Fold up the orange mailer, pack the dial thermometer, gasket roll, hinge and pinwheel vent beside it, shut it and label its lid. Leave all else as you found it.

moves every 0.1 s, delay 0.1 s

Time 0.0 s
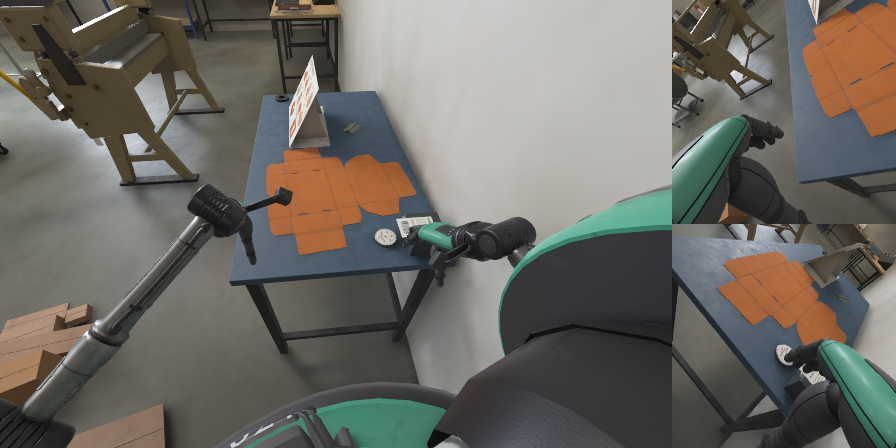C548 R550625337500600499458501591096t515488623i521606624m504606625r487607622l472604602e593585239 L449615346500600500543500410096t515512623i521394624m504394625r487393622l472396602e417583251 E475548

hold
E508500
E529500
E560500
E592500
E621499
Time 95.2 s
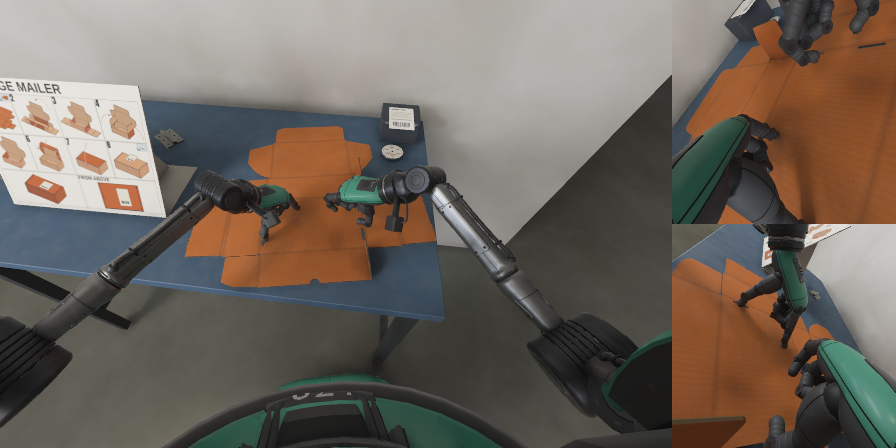C553 R509624352482598508411480540031t516515608i516579609m506544574r490540566l479539560e580590269 L466631352499600500443500418075t514514621i515392623m506456574r490460566l479461560e407581263 E495550

R547502522500504500500 Li501499499
R550506516500506500500 Li501499499
R551508513500507500500 Li501499499
R551509511500508500500 Li501499499
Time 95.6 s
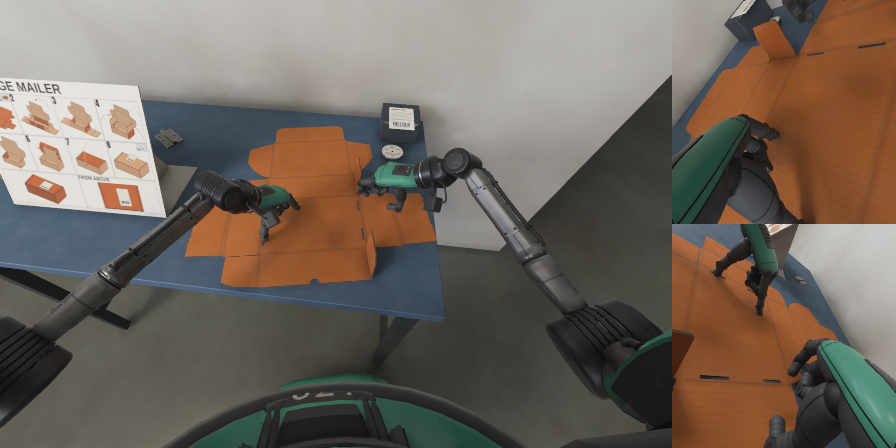C553 R529624362481598510413479545031t516515608i516579609m506544574r490540566l479539560e586587271 L466631352499600500443500418075t514514621i515392623m506456574r490460566l479461560e407581263 E495550

R550509510500508499500 Li501500499
R547508510500507499500
R537507509499506500500
R526507507499504500500
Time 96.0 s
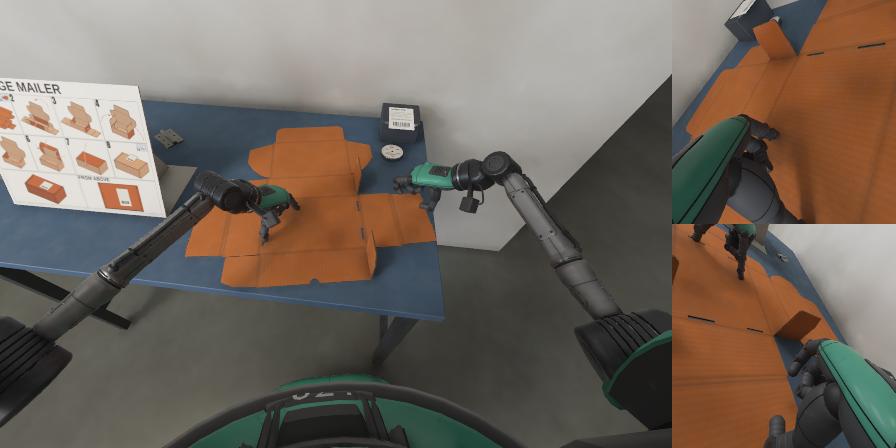C553 R550627366482598512419479554031t516515608i516579609m506544574r490540566l479539560e592584268 L466631353499600500443500418075t514514621i515392623m506456574r490460566l479461560e407581263 E495550

R512513504
R500520502
R494518501
R493512501
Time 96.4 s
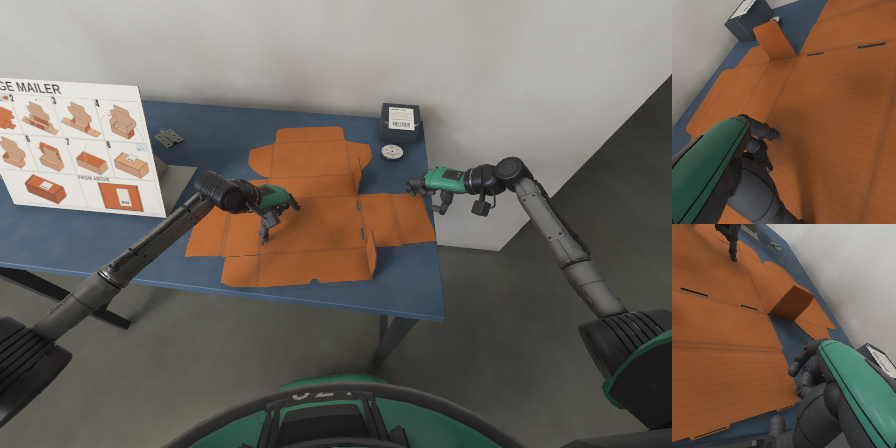C553 R557633368482598512421479557031t516515608i516579609m506544574r490540566l479539560e592584268 L466631353499600500443500418075t514514621i515392623m506456574r490460566l479461560e407581263 E495550

R493507500
R491506500500500500500
R493505500
R494503500t503500501
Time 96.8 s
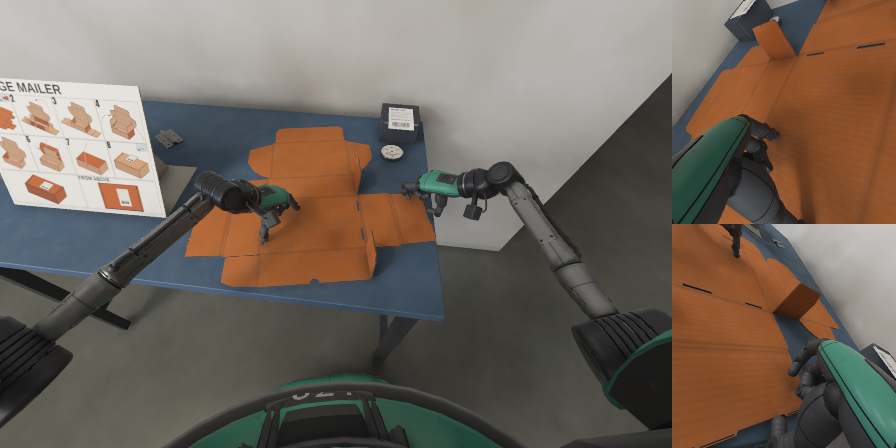C553 R555634368484598513421479557031t513515607i516579609m506544574r490540566l479539560e591585269 L466631353499600500443500418075t514514621i515392623m506456574r490460566l479461560e407581263 E495550

R494495500
R493486500t505501501
R490479500t506502499
R486476500t507503499 Li502499499
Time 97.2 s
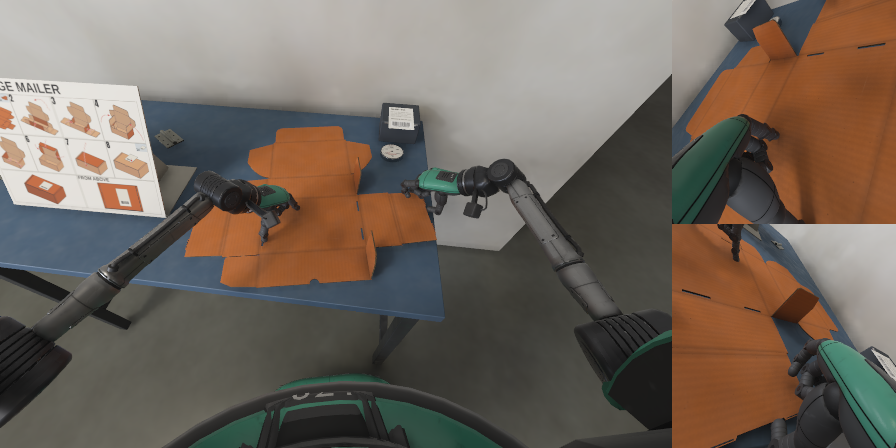C553 R554631367484598512420479557033t512513609i516579609m506544574r490540566l479539560e592585268 L466631352499600500443500418075t514514621i515392623m506456574r490460566l479461560e406581263 E495550

R481476499t508503498
R477478499t508504498
R474483499t509504498
R477489499
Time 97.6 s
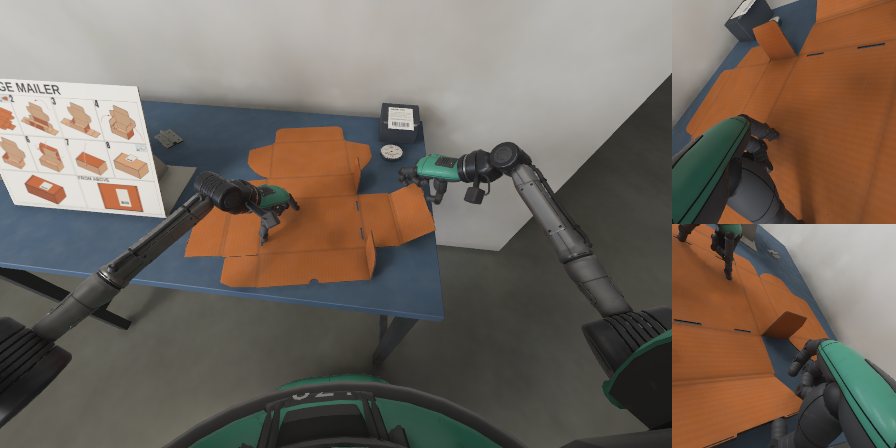C553 R549620367484598513420479557032t513514608i516579609m506544574r490540566l479539560e593583269 L466631353499600500443500418075t514514621i515392623m506456574r490460566l479461560e406581263 E495550

R498504500t507502499
R522519502
R529534502
R523540502t503498501
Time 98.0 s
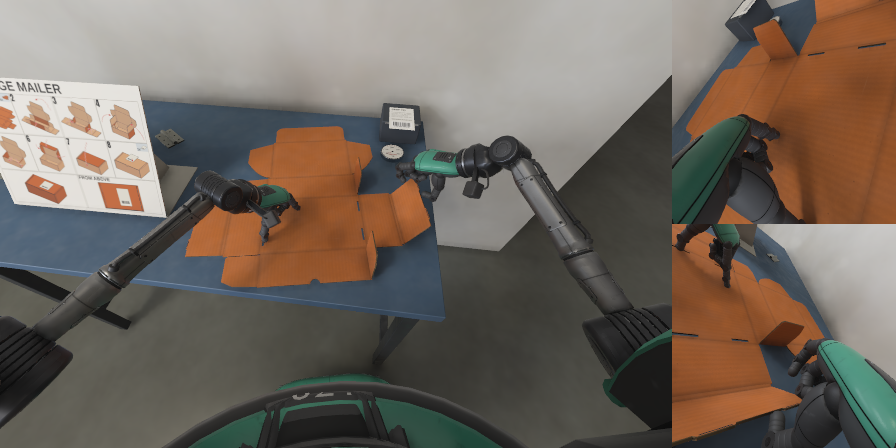C553 R550619367483598512420479557028t518518606i516579609m506544574r490540566l479539560e594583269 L467631353499600500443500418075t514514621i516392623m506456574r490460566l479461560e407581263 E495550

R513527502t497498501
R504510501t496498501
R500502501t495498501 Li501499499
hold
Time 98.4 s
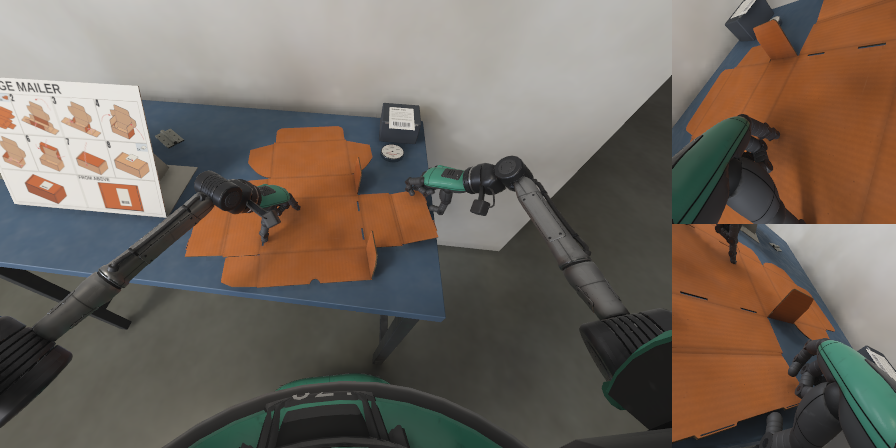C553 R556630367483598512421479557030t519516607i516579609m506544574r490540566l479539560e593584268 L466631352499600500443500418075t514514621i516392623m506456574r490460566l479461560e407581263 E495550

Rt498500500 Li501499499
Li501499499
Li501499499
Li501499499
Li501499499
Li501499499
Li501499499
Li501499499
R499504501 Li501499499
R497510502 Li501499499
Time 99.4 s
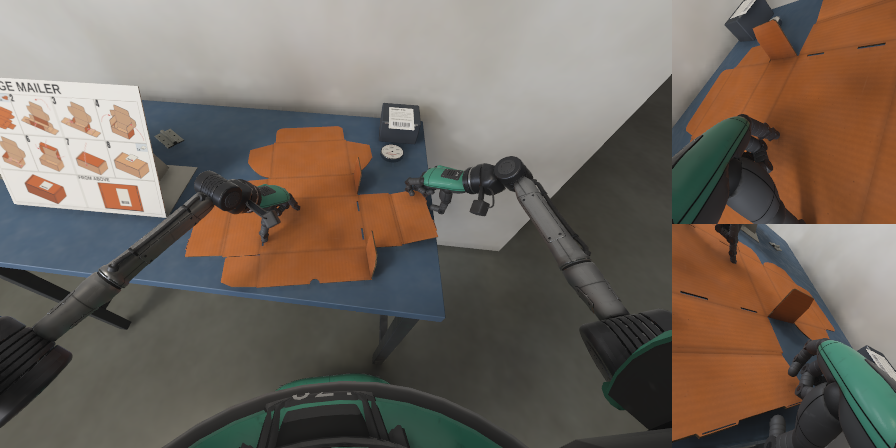C553 R556630367483598512421479557031t515515608i516579609m506544574r490540566l479539560e593584268 L466631353499600500443500418075t514514621i515392623m506456574r490460566l479461560e407581263 E495550

R492513501 Li501499499
R484508500 Li501499499
R479497500 Li501499499
R483480500 Li501499499
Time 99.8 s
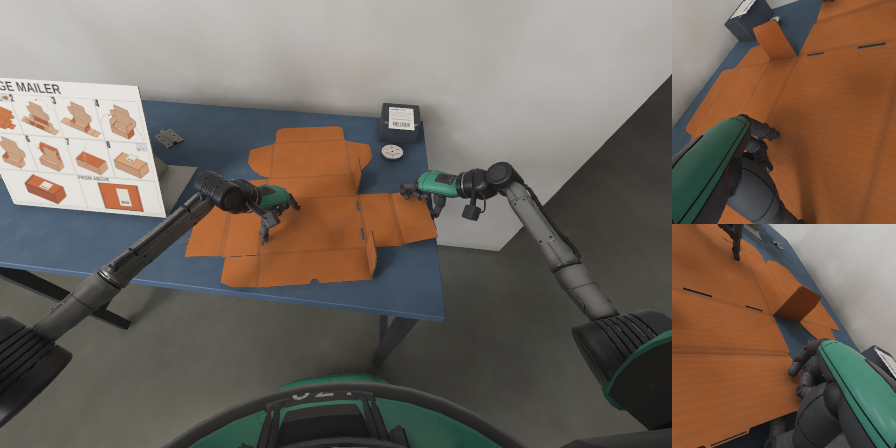C553 R553634367483598512421479557031t515515607i516579609m506544574r490540566l479539560e591585268 L466631352499600500443500418075t514514621i515392623m506456574r490460566l479461560e407581263 E495550

R487466501 Li501499499
R484458500t501500500e503497503
R478455500
R470456499t501500500
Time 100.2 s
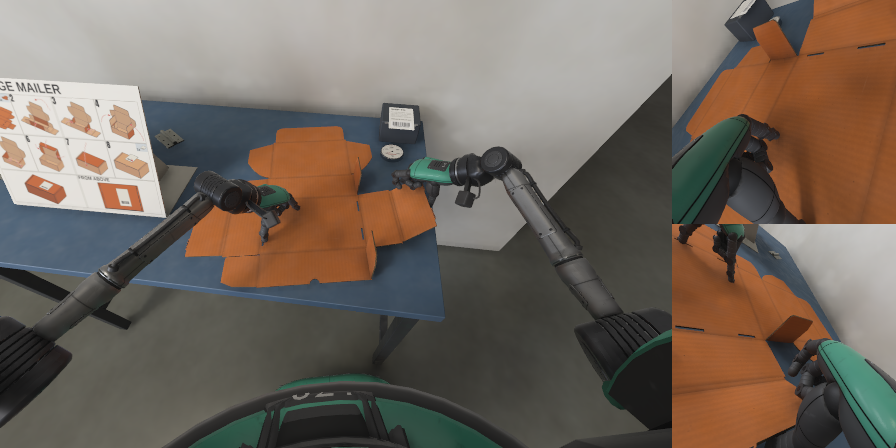C553 R546621367483598513421479557031t515515608i516579609m506544574r490540566l479539560e592584268 L466631353499600500443500418075t514514621i515392623m506456574r490460566l479461560e407581263 E495550

R463460499
R457468498
R454475498
R451483498
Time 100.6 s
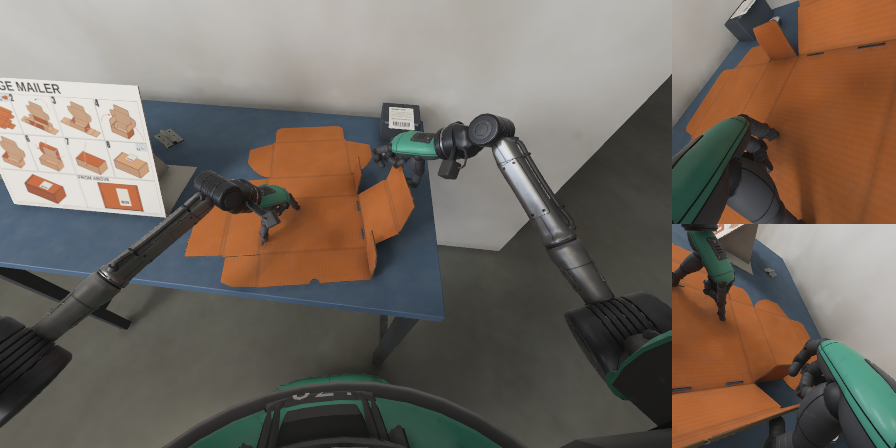C553 R530604366483598512421479557031t515515608i516579609m506544574r490540566l479539560e589583274 L466631352499600500443500418075t514514621i515392623m506456574r490460566l479461560e407581263 E495550

R451492498
R453500498t501501500
R457506498
R463510499
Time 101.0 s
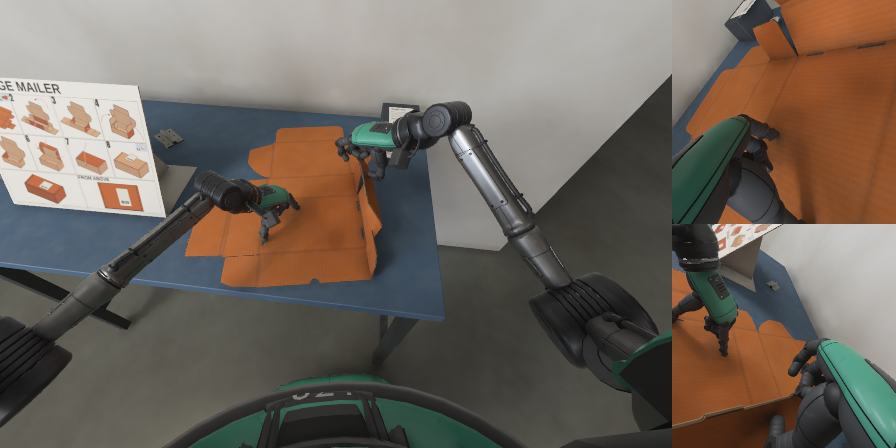C553 R510599364483598512421479557031t515515608i516579609m506544574r490540566l479539560e580584279 L466631352499600500443500418075t514514621i515392623m506456574r490460566l479461560e407581263 E495550

R467507499499500499500t501500500
R468496500496500495500
R471486501494500492500
R476481501
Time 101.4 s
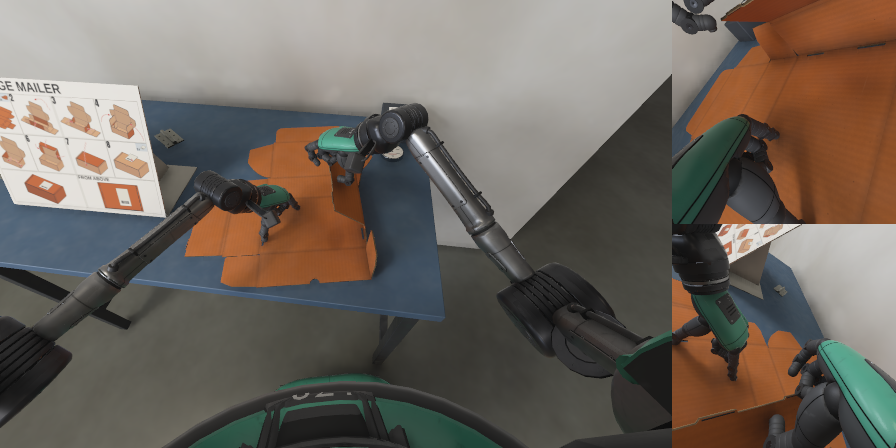C553 R494600363487599509420484557031t516515608i516579609m506544574r490540566l479539560e570584284 L466631353499600500443500418075t514514621i515392623m506456574r490460566l479461560e407581263 E495550

R483484501
R492492501t499500500
R498498501
hold
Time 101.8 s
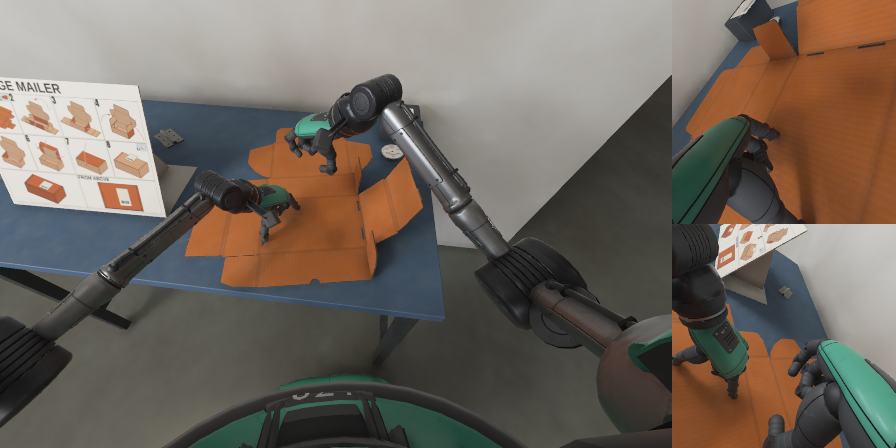C553 R487594362491599506419489558031t516515608i516579609m506544574r490540566l479539560e564580290 L467631352499600500443500418075t514514621i515392623m506456574r490460566l479461560e407581263 E495550

hold
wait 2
R501501502
hold
R501501502
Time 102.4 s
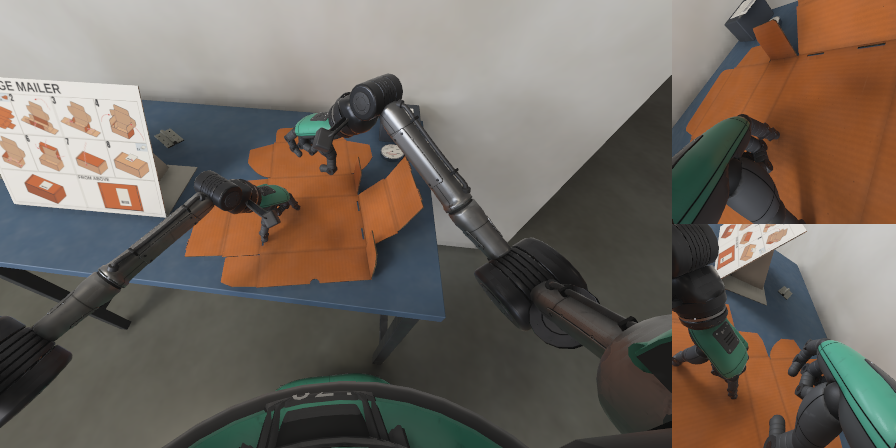C553 R487594362491599506419489558031t516515608i516579609m506544574r490540566l479539560e564580290 L466631352499600500443500418075t514514621i515392623m506456574r490460566l479461560e407581263 E495550

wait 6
Rt500499501i500501502m500500501
Rt501495508i500508510m499501513r500499505l501500501
Rt503486515i502518516m498515536r499503528l502496514
Rt499478514i503522512m498547547r497530552l499512540
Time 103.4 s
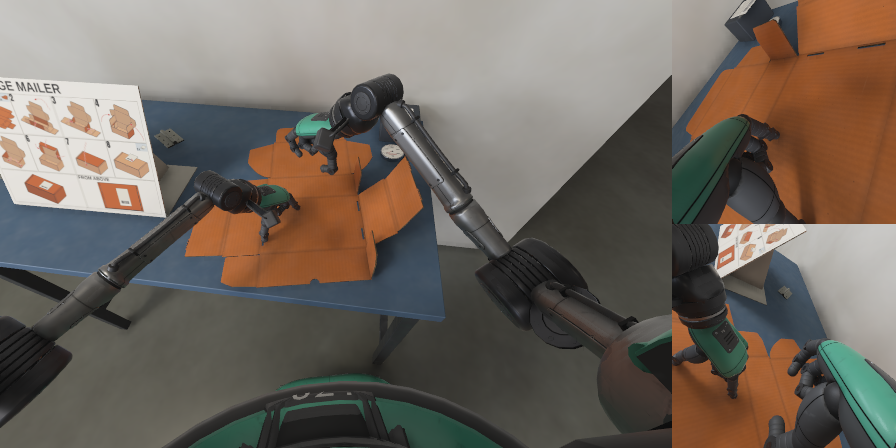C553 R487594362491599506419489558034t516514610i516581612m506543578r490540567l479539560e564580290 L466631352499600500443500418075t514514621i515392623m506456574r490460566l479461560e407581263 E495550

Rt498480507i505516505m499559535r496558549l493546546
Rt500488501m500546514r498557526l491567526
Rt499494499i502503500m500522501l492553502
Rm500508499r501516498l499522494
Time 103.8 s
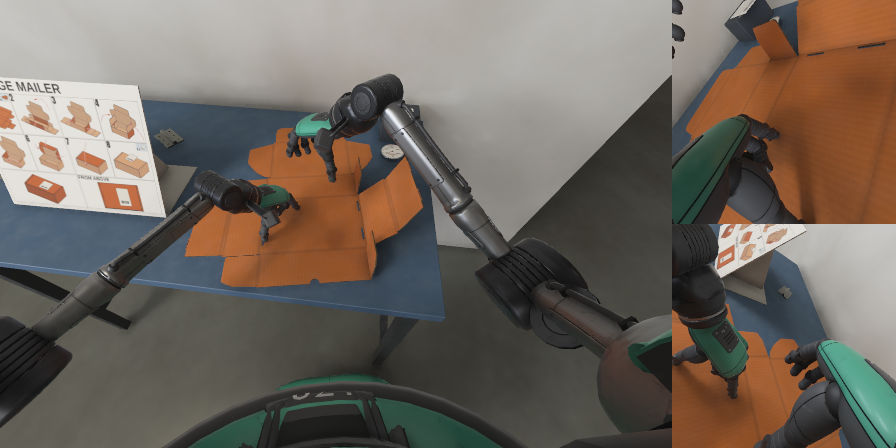C553 R487594362491599506419489558096t516491624i520605624m504599626r487589624l473579610e564580290 L466631352499600500443500418075t514514621i515392623m506456574r490460566l479461560e407581263 E495550

Rr501509499l501507497
Rl502502499
Li500499499
Rl500501499
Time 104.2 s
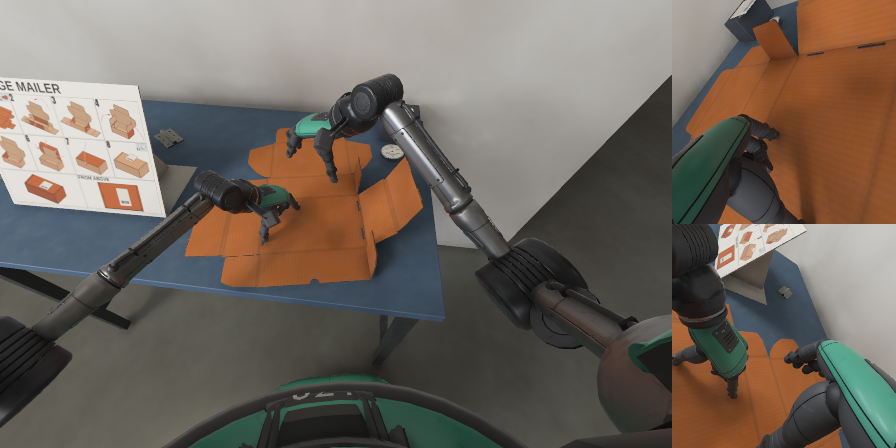C553 R487594362491599506419489558096t515488623i521604625m504606625r488606622l472603603e564580290 L466631352499600500443500418075t514514621i515392623m506456574r490460566l479461560e407581263 E495550

R503505502499500499500t500504501i500495500m500494500r500496500l500498501 L495509500500501499500t502484504i500506502
R510515501498500497500t500510501i500489500m500488500r500490500l500494503 L485500506502503498500t501482502i500512502
R517526500496500495500t500512501i501490500m500487500r500489500l500493504 L473490514503505497500t500479496i500513503
R521535499496500495500t500511500i501493499m500494500r500489500 L463481523505507496500t497482493i500512501
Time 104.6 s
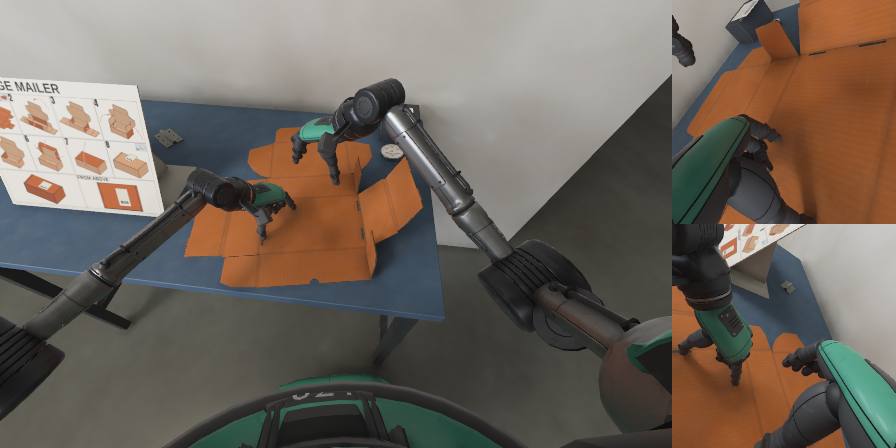C553 R490598362494600505419492558086t515495624i520595627m504598625r488599622l472600605e565581289 L462630354501600501440501420060t517504623i515401625m506456574r490460566l479461560e405580262 E495550

R521541499497500495500t500505500i500499499m500494500r500496500l500495502 L460480530506507495500t499487486i500510494
R518544501498500497500t500503500i500498500m500498500r500496500 L461490536506506495500t499494490i500511489
R514543503t500510500i500494500m500495500l500497501 L464500541506505495500t500495492i500511483
R510538503t500501500i500499500m500499500 L466506544505505496500t501491496i501511496m500500499r500499498l500500499
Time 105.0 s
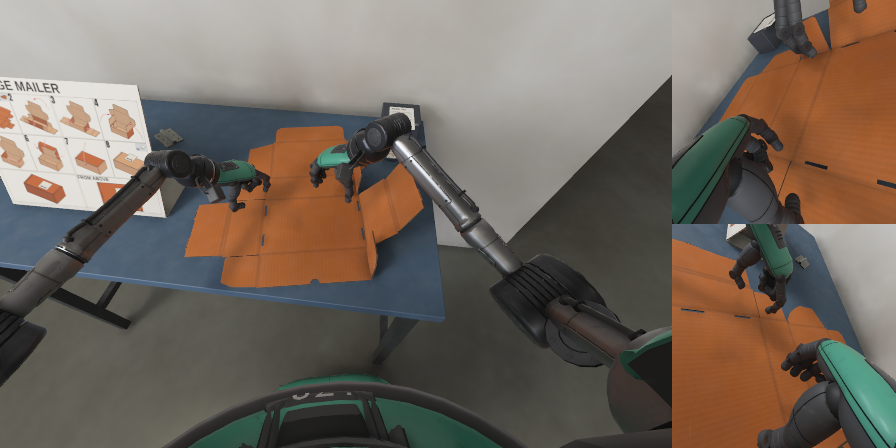C553 R499616362500600500419500558073t515503624i521591625m504591625r488592622l472593607e569583285 L446624368508599508433512426035t515486610i515416617m506456574r490460566l479461560e402575266 E495550

R506530502t500499500l500499501 L470508540505504496500t500499498i500502496m500501500r500499500
R503522501i500502500 L477507530504503497500i500500497m500500501
R501515500 L485505518503502499500m500500501
R500513499 L493502508
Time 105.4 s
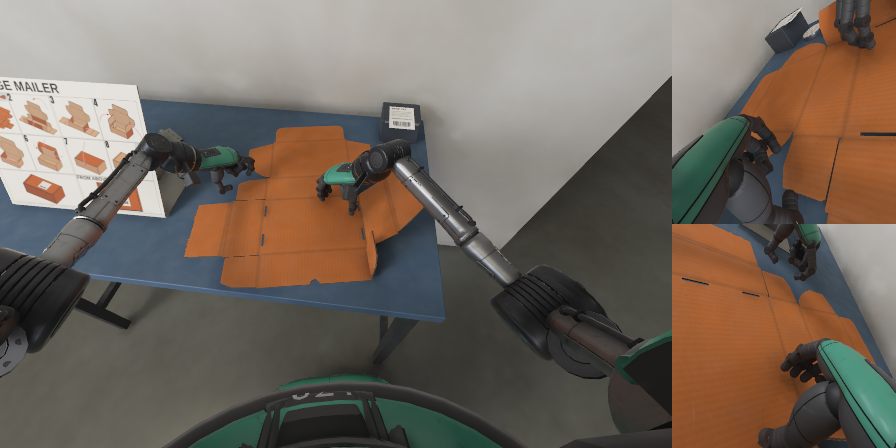C553 R501627362499600500419499558071t515504624i521590625m504590625r488591622l472593608e570586281 L435627383515598514431520431030t515484607i516422610m506457574r490460566l479461559e412570279 E495550

R500514499
R500514500
R501514499 L500501500500500500500
R502515499
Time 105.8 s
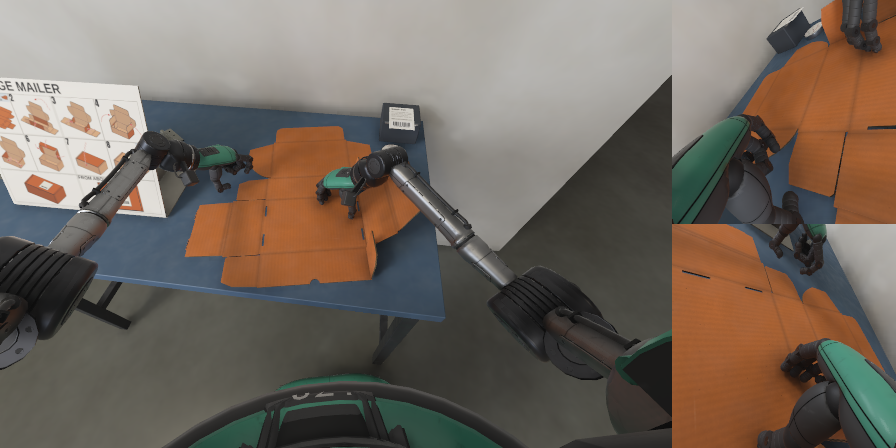C553 R501631364500600501419499558074t515501624i521590625m504590625r488591622l472592608e569586282 L434627385515598515430521432031t515485607i516421609m506456575r490459566l479461559e414568283 E495550

Rt500503501m500500501
Rt501504501
hold
Rt501505501
Rt501506501i500501500
L500502503
Rt501507500m499501501
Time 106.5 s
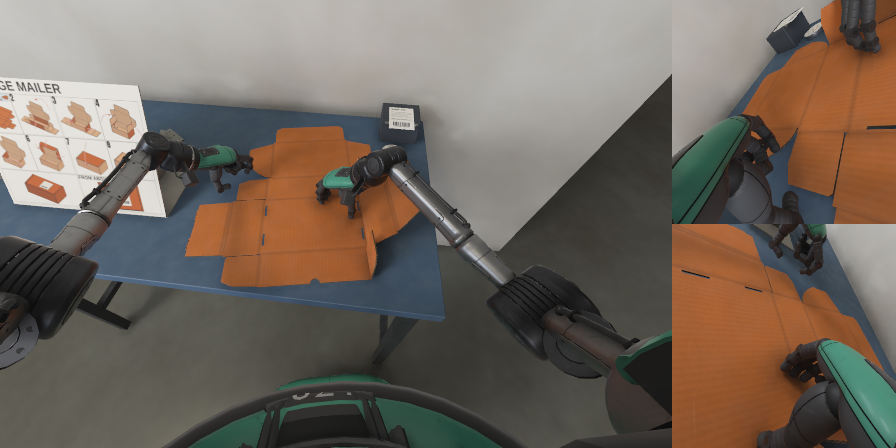C553 R501631364500600501419499558073t515501624i521589625m504589625r488591622l472592608e568586282 L434627385515598515430521432031t515485607i516421609m506456575r490459566l479461559e415568283 E495550

hold
Rt501508500i500501500
Rm499501501
Rt501509501 L500502502
